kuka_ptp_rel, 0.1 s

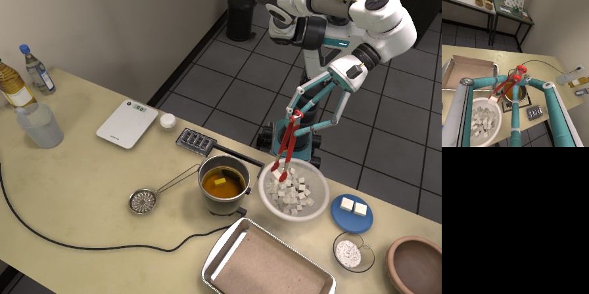R joints 143 8 -112 48 -99 102 -18, 725 -167 451, 51 -59 -63, -76 -65 -1, 11, tips 0 -27 198, 4 2 198, -4 3 199. Torso joints 280. Base. Camera 1233 -253 1040, -57 -9 -82, -20 98 3

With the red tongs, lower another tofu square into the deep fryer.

PTP_REL {A1 0.08, A2 1.42, A3 -0.81, A4 0.37, A5 -0.64, A6 0.38, A7 -0.29}
GRIP(19.3)
